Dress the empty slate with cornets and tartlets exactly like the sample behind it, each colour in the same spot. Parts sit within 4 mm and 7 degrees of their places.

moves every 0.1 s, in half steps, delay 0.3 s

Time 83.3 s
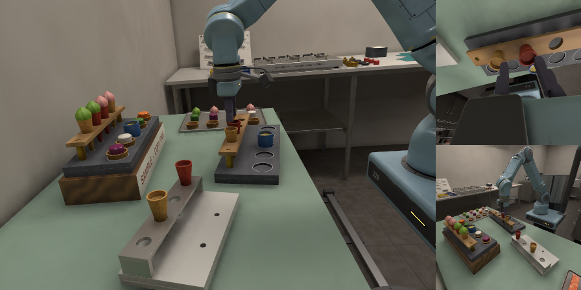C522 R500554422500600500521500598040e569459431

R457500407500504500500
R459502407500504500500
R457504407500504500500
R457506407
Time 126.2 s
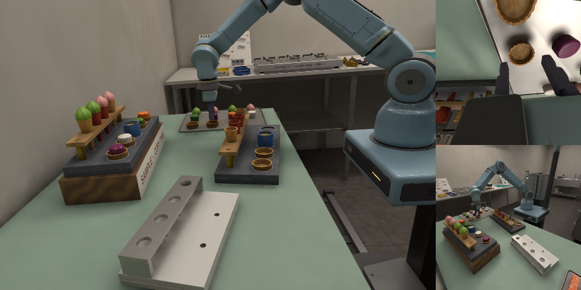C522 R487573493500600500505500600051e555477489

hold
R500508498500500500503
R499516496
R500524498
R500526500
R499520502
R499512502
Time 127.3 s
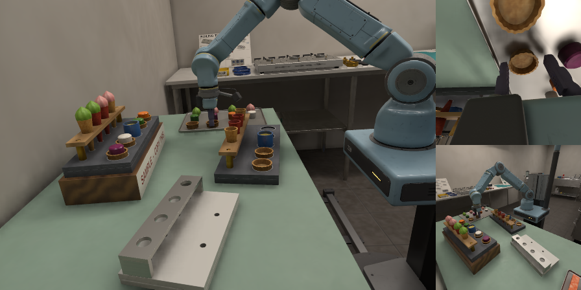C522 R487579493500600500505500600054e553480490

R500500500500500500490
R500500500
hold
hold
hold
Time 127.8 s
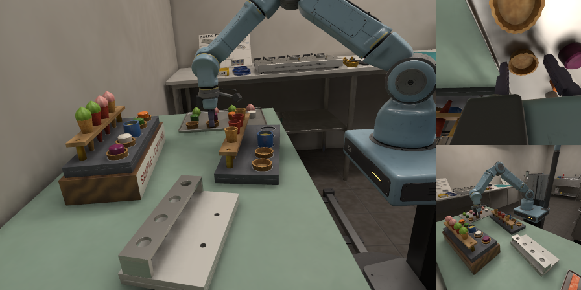C522 R487579493500600500505500600051e553480490

hold
R500484500
R501466498
R506440492
R513420485500502500500
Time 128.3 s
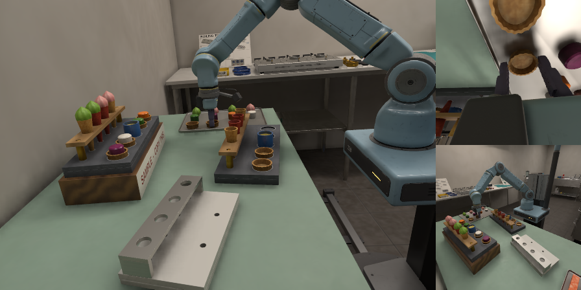C522 R487578493500600500505500600045e553479489

R524410472500506500500
R535412459500506500500
R545420446500506500500
R552434436500506498500
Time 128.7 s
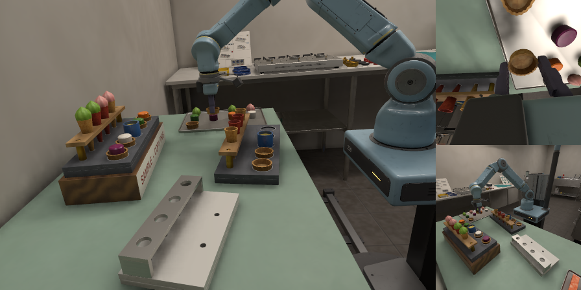C522 R490562489500600500507500600045e560470485

R559454428500506498500
R565468420500506498500e556456458
R569488419500506500500e550462461
R566508422500508500500e540470461
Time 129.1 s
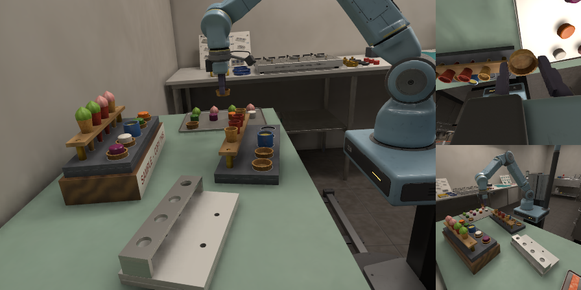C522 R501547476500600500512500599045e572457475

R562530425500508498500
R557548429500506498500
R547566441500504500500
R540576453500504500500
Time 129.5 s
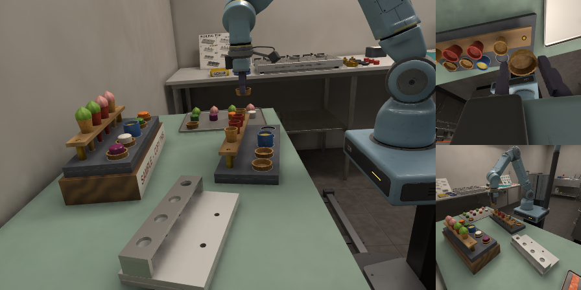C522 R514547460500600500516500599045e580451468

R529576466500504500500
R520564479500504500500
R511548487
R506530492
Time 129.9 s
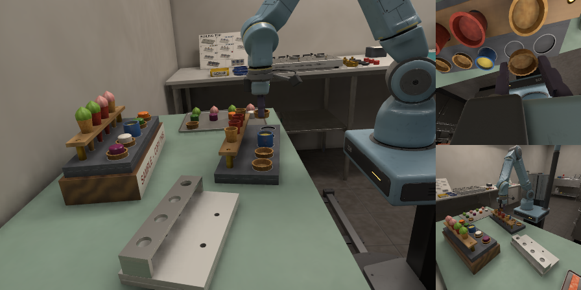C522 R523562448500600500520500598045e578451463

R501514498
hold
hold
hold
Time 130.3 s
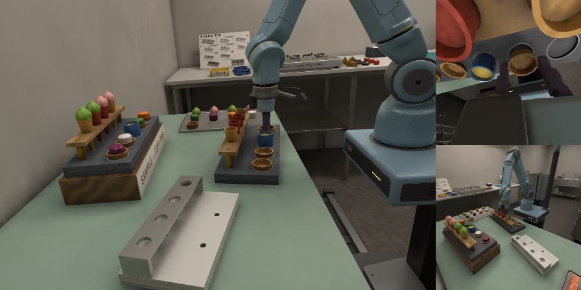C522 R526572445500600500521500598045e571455461

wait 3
R502504500
R503510497
R500512500
R497512503
R497510503
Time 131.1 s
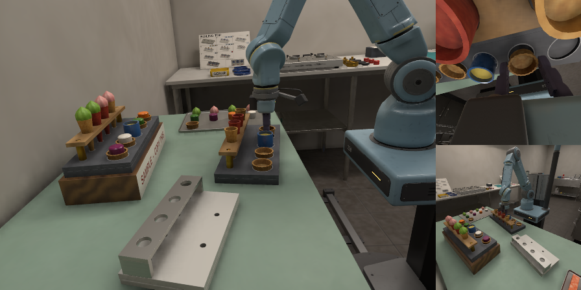C522 R526572445500600500521500598045e571455461

R498508500
hold
R500502500
hold
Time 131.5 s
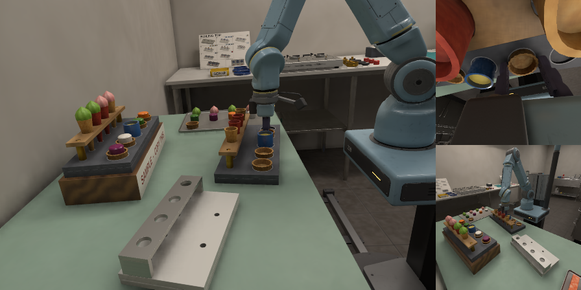C522 R525575445500600500521500598045e568456461

hold
R500500500500500500509
hold
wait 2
R500498500
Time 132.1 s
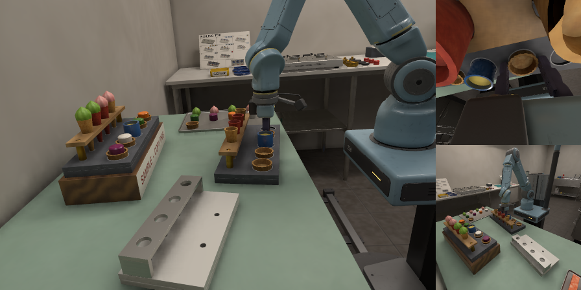C522 R525575445500600500521500598047e568457461

R500486498
R499470496
R494444501500498500500
R484422512500496500500
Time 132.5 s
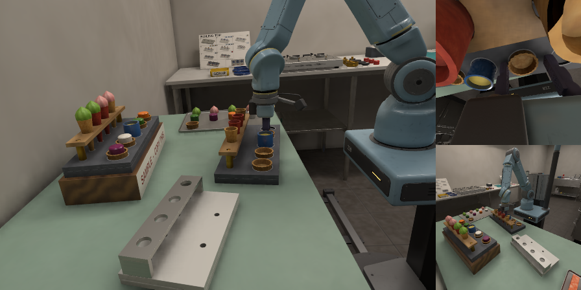C522 R525575445500600500521500598054e569456461

R469418526500496500500
R454430540500496500500
R437454554500494498500e493510532
R427476563500492500500e469524542
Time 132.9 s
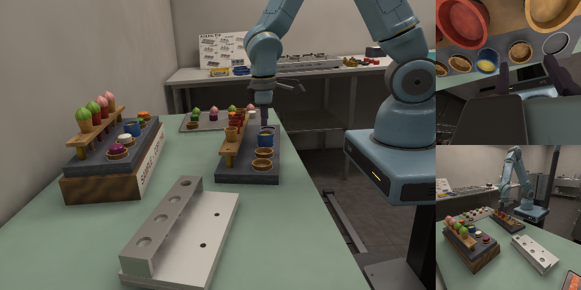C522 R524563446500600500520500598054e576452461

R420500569500492500500
R421516566500494500500
R421528566500494500500
R425534565500494500500
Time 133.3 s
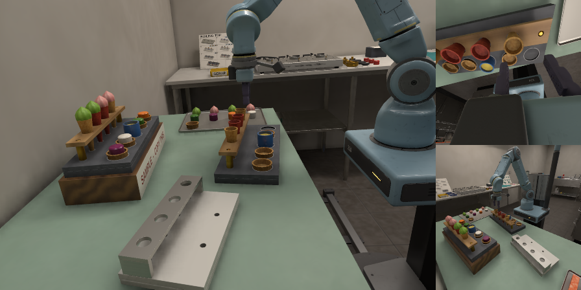C522 R509552459500600500515500599054e573455470

R425540564500494500500
R428544561500494502500
R428546561500494502500
R430548560500494502500
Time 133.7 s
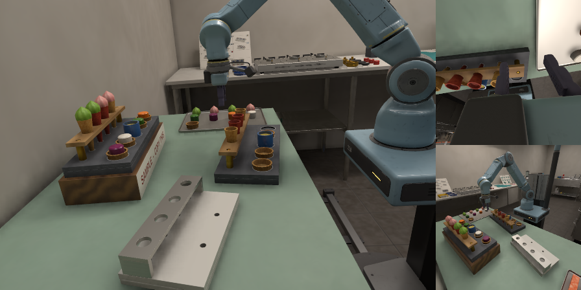C522 R494557472501600500510500599054e563464476

R442542549
R454534538500498500500
R466522529
R480514517
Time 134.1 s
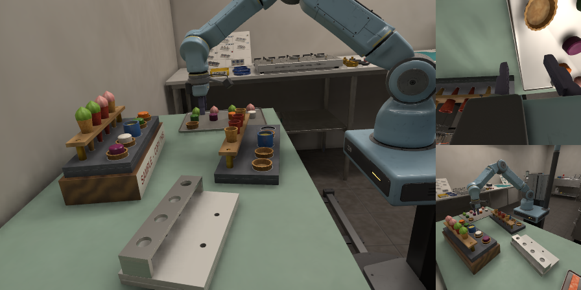C522 R477568487500600500505500600054e549481485

R491506506
hold
R500500500
hold
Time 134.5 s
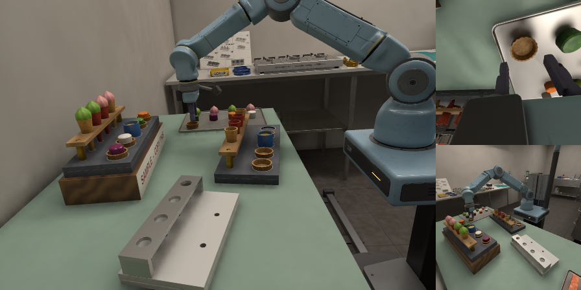C522 R471572493501600500505500600054e545488486

hold
hold
hold
R496508501
